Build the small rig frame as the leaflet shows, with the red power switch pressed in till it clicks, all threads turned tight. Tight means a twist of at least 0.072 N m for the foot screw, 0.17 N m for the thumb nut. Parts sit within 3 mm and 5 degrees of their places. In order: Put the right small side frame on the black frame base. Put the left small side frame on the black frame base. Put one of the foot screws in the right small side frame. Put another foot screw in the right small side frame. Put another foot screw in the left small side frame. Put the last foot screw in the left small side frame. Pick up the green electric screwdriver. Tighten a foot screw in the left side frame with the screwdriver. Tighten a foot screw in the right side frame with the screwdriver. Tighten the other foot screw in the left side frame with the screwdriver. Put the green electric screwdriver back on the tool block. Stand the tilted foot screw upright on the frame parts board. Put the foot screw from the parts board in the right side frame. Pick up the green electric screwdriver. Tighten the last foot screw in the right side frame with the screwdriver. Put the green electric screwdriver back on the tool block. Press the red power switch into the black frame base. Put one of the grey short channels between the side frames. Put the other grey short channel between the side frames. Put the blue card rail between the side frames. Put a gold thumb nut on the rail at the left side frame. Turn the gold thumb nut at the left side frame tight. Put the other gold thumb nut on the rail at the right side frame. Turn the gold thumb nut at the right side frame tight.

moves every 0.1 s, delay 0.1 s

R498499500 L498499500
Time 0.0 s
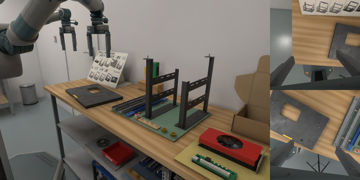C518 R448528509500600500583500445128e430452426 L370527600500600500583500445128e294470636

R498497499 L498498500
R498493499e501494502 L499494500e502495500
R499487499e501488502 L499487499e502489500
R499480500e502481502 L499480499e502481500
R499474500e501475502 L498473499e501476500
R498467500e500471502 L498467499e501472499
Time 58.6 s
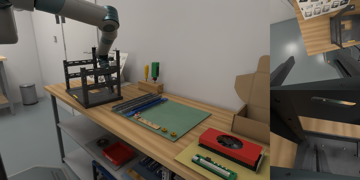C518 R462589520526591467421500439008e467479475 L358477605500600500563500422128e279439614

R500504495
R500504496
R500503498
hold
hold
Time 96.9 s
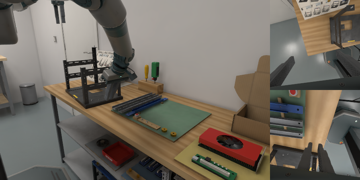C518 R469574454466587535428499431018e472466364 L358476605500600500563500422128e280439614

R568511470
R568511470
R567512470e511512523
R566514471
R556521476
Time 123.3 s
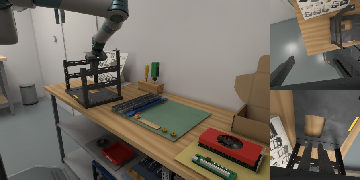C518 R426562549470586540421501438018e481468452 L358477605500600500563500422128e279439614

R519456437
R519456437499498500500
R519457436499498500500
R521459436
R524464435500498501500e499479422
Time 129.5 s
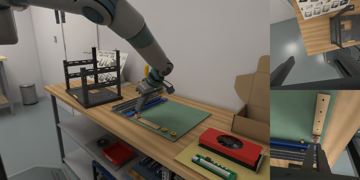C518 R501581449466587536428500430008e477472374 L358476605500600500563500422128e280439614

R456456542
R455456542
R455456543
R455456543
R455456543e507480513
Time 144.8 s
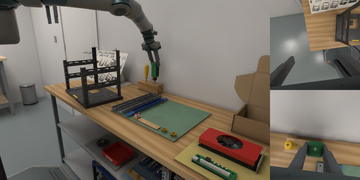C518 R538550556528592527570500428041e481461465 L343477608500600500570500429128e263439609

R499453498
R498449498
R496450497
R484455495
R469462493
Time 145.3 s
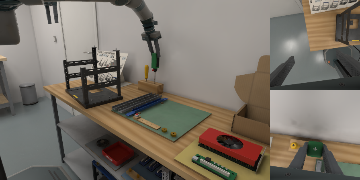C518 R537532555528592527569500428041e482450462 L343476608500600500570500429128e263440609

R452472490501501500500
R439481487
R431488488501502501500
R427493489e499476491
R426497493501502502500
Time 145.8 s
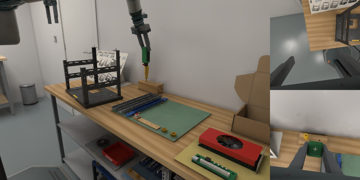C518 R515524552529592527568500427041e484436452 L343476608500600500570500429128e263440609

R425500496501502502500
R425504499500502502500
R425506503500502502500
R426508505500502501500
R426509508501502501500
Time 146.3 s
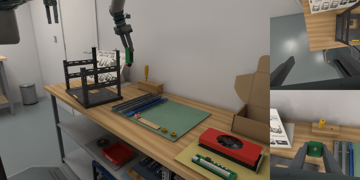C518 R486525552528592527566502425041e482431456 L343477608500600500570500429128e263439609

R427510510501502501500e486499536
R427510512501502501500e483501541
R428511513501502501500e480503545
R429511515501502501500e478505547
R429510518501502502500e474507550
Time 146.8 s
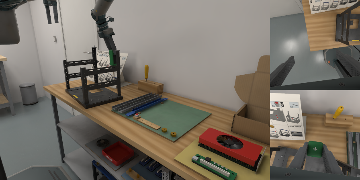C518 R458530558529592527564503423041e475431471 L343477608500600500570500429128e263439609

R431509521501502502500
R432508527501502501500
R435507531501502501500
R438507536501502501500
R442508537
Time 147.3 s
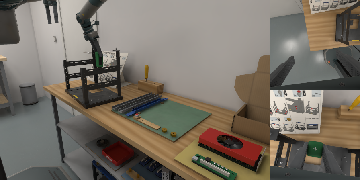C518 R432534569528592527561504421041e463435492 L343477608500600500570500429128e263439609

R451515534
R462521528
R476517518
R488510509
hold
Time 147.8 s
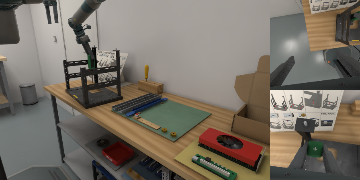C518 R418540579528592527561505421041e452441504 L342477608500600500570500429128e264439609

hold
R499499498501500500500
hold
hold
hold
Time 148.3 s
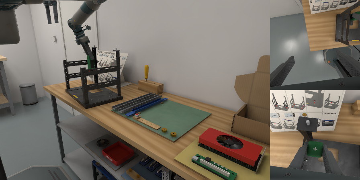C518 R418541580528592527561505421041e451442504 L343477608500600500570500429128e264439609

R501501498
R501505498e497503503
R501508498
R500509499
R500508499
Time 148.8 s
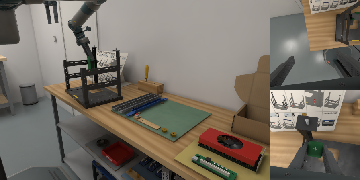C518 R418543580528592527560505421041e451443505 L343477608500600500570500429128e264439609

R500508499
R500507498
R500506498
R500505498
hold
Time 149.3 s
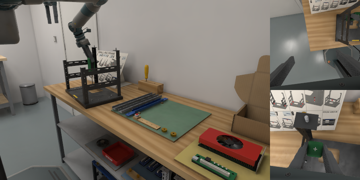C518 R418545580528592528561506421041e451445505 L342476608500600500570500429128e264439609

R500505499500501500500
hold
hold
R500505498
hold
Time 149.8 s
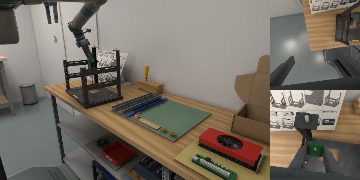C518 R418545580528592527560505420041e451445506 L343477608500600500570500429128e264439609

hold
hold
hold
R500505499
hold
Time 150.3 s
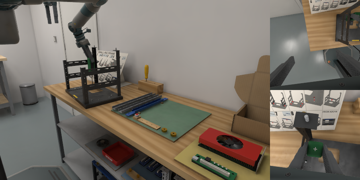C518 R418546580528592527560505420041e451445506 L343477608500600500570500429128e264439609

hold
R500505498
hold
hold
hold
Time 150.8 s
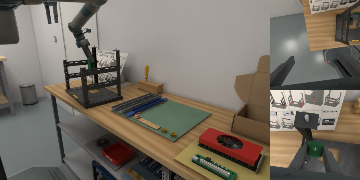C518 R418546580528592527560505420041e450445506 L343476608500600500570500429128e264439609

hold
hold
hold
hold
hold
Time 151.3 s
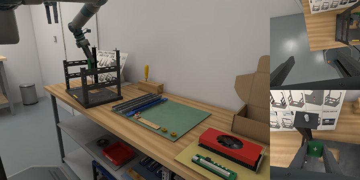C518 R418546580528592527560505420041e450445506 L343476608500600500570500429128e264439609

hold
R500505498
hold
hold
hold
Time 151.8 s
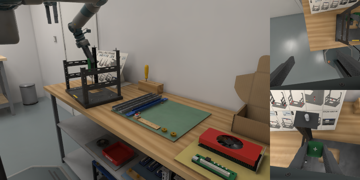C518 R418546580528592528561505421041e450445506 L342476608500600500570500429128e264439609

hold
hold
hold
hold
hold
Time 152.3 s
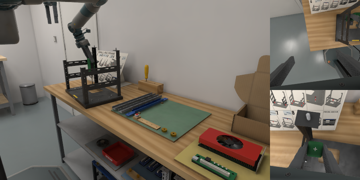C518 R418546580528592528562505421041e450445506 L343476608500600500570500429128e264439609

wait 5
R501502498500501500500
R501499498500500500500
R501498499500497500500
R501496499500494500500
R500494498501494500500
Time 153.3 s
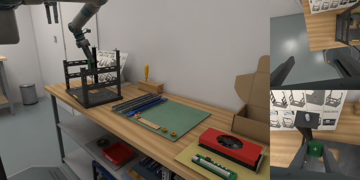C518 R418546580528592528562505422041e451445505 L343477608500600500570500429128e264439609

R500490498
R500485498
R499483498
R500486498500500500500
hold
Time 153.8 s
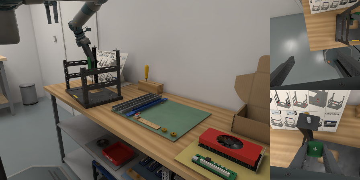C518 R418542580526592530566506425041e452442504 L343476608500600500570500429128e263439609

R500496498
hold
hold
R508496488500500499500
R517495476499501499500
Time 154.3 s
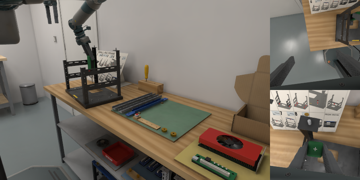C518 R418541580526592529566505425041e452442504 L343477608500600500570500429128e264439609

R528494461498502498500
R536493450497502498500
R541492443497502498500e532485462
R543491440497502498500e533484457
R543491439497503498500e532483454
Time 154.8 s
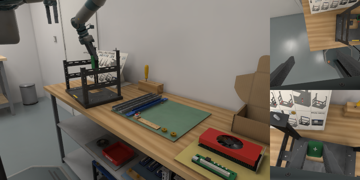C518 R432539562529592526564501423041e464436490 L343476608500600500570500429128e263439609

R543491439496503498500
R544492439496503497500
R544492439496503497500
R544493439497503497500
R542495441497503498500e524492446
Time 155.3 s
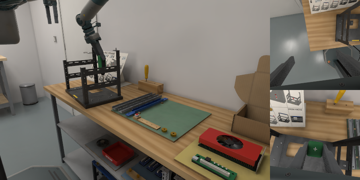C518 R449536539533592521561496421041e476431470 L343477608500600500570500429128e263439609

R536505448e520500453
R529514459e518513461
R518515473e514518473
Re508514486
R503503493
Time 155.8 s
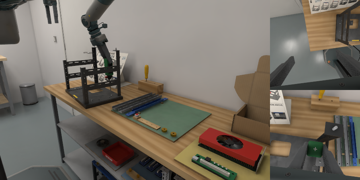C518 R459540525534592519560494420041e482433456 L343476608500600500570500429128e263439609

hold
hold
hold
R500503498
R501507498
R501510498
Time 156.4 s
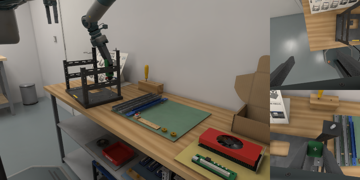C518 R460541524534592519560494420041e483435455 L343477608500600500570500429128e263439609

R500510498
R499510498
R499509498
R499508498
R500509498
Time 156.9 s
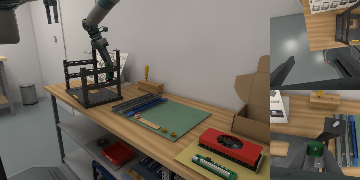C518 R460544524535592519560494420041e483438456 L343476608500600500570500429128e263439609

R501509497
hold
R501502498
hold
hold
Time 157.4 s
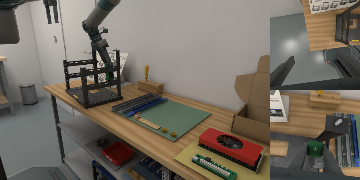C518 R460546524534592518560494420041e484439456 L343477608500600500570500429128e263439609

hold
hold
hold
hold
hold
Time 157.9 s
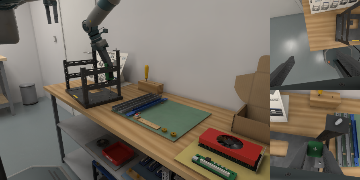C518 R460546524534592518560493420041e484439456 L343477608500600500570500429128e263439609

R501503499
hold
hold
hold
hold
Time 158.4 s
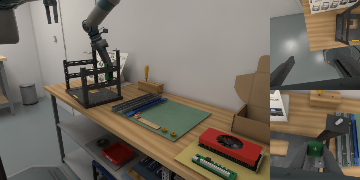C518 R460546524534593518560493420041e483439456 L342476608500600500570500429128e263439609

hold
hold
hold
hold
hold
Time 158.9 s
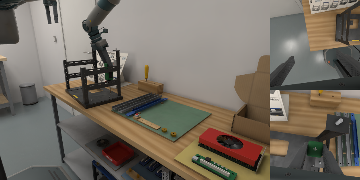C518 R459546524533593518560494420041e483439456 L342477608500600500570500429128e263439609

hold
hold
hold
R502504499
hold
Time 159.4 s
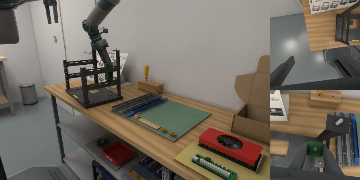C518 R459546524533593518560494420041e484439456 L342477608500600500570500429128e263439609

hold
hold
hold
hold
hold
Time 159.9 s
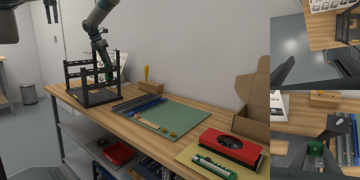C518 R459546524533593518560494420041e483439456 L342476608500600500570500429128e263439609

hold
hold
hold
R503504498
hold
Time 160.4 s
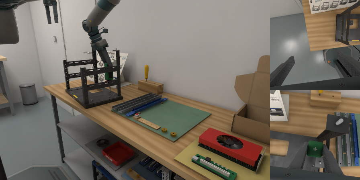C518 R459546524533593518560494420041e483439456 L342476608500600500570500429128e263439609

hold
hold
hold
hold
hold
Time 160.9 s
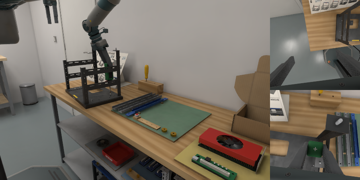C518 R459546524533593518560494420041e484439456 L342476608500600500570500429128e263439609

hold
hold
hold
hold
hold
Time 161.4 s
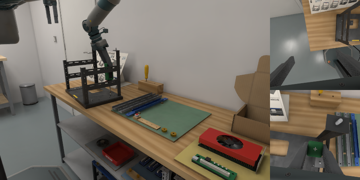C518 R459546524533593518560494420041e484439456 L342476608500600500570500429128e263439609

hold
hold
hold
R502504499
hold
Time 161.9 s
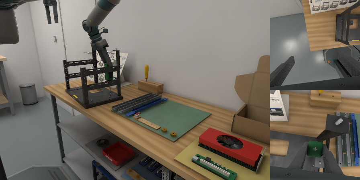C518 R459546524533593518560494420041e484439456 L342476608500600500570500429128e263439609

hold
hold
hold
hold
hold
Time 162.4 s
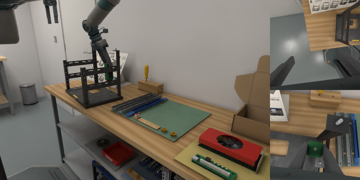C518 R459546524533593518560494420041e484439456 L342476608500600500570500429128e263439609

hold
hold
hold
hold
hold
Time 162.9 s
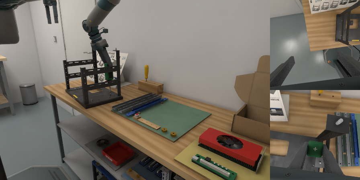C518 R459546524533593518560494420041e484439456 L342476608500600500570500429128e263439609

hold
hold
hold
hold
hold
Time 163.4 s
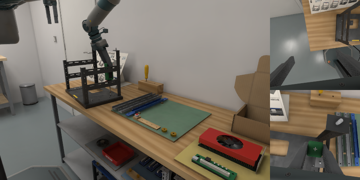C518 R459546524533593518560494420041e484439456 L342476608500600500570500429128e263439609

hold
hold
hold
R503501498501499498500
R503498499
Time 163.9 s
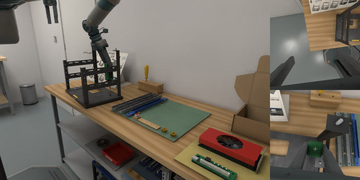C518 R459546524533593518560494420041e484439456 L342476608500600500570500429128e263439609

R502497499501495499500
R501496499501493499500e504503490
R500493498500493500500e503505490
R499490498e503506491
R499486498
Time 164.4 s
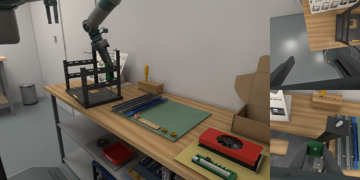C518 R460546524533592520565494424041e485440453 L343477608500600500570500429128e263439609

R499484499
R500487499
R500491499
hold
hold
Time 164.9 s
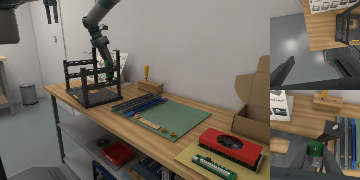C518 R460541524532592521566494425041e485439451 L343476608500600500570500429128e263439609

hold
R499497498501505499500
R499495497501508499500
R498496497501508499500
R499497498
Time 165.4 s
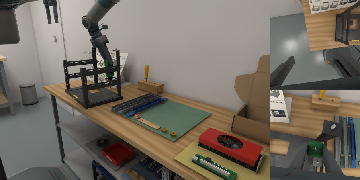C518 R460541523534592519561494421041e485439452 L343476608500600500570500429128e263439609

hold
R500498498
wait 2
R499503499
R499507500
R499510500
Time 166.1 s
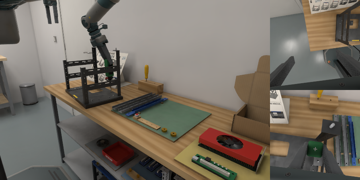C518 R460541523535592519560494420041e484439453 L343476608500600500570500429128e263439609

R500510500
R500509499
R499508499
R499508498
R499507498
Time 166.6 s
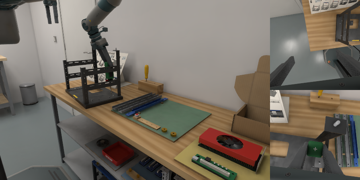C518 R460545524535592519560494420041e485443454 L343477608500600500570500429128e263439609

hold
hold
R499500499500500501500
hold
hold
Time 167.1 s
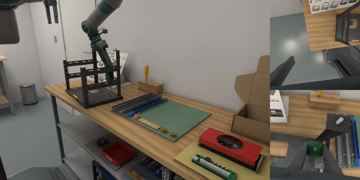C518 R460547524535592519560494420041e485444455 L343477608500600500570500429128e263439609

R499499498
hold
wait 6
R499500499
hold
hold
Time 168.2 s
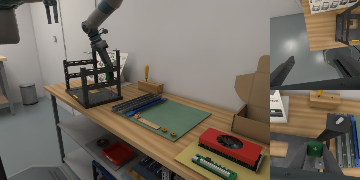C518 R460547524535592519560494420041e485444455 L343477608500600500570500429128e263439609

hold
hold
hold
hold
hold
hold
hold
R499500498
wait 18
